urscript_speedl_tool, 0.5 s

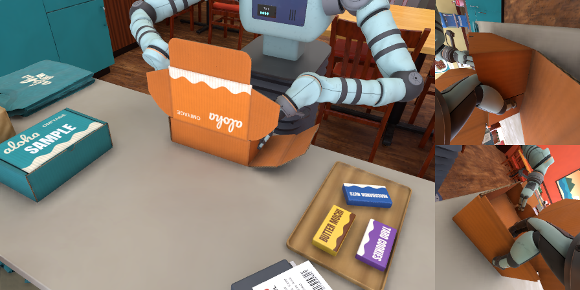R -81 528 827, -7 98 -19, 90 -2 -44, 51, tips 12 10 105, 17 73 105, 4 73 106. L 116 542 722, -25 71 -65, 90 -7 -42, 0, tips 13 -33 104, 18 -42 105, 3 -43 105. Base. Camera 1373, 1 60 80, 100 -1 0

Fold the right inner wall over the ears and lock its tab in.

speedl(in_tool([0.003, -0.016, 0.020, 0.24, 0.00, 0.00]), a=5) # right
rq_move(174) # right
set_thumb([0.001, 0.013, -0.001]) # right
set_index([0.000, -0.012, 0.000]) # right
set_middle([0.000, -0.012, -0.002]) # right
speedl(in_tool([0.000, 0.001, 0.000, 0.00, 0.00, 0.00]), a=5) # left
rq_move(255) # left
set_thumb([0.000, 0.000, 0.000]) # left
set_index([0.000, 0.000, 0.000]) # left
set_middle([0.000, 0.000, 0.000]) # left
set_base([0.000, 0.000, 0.000])
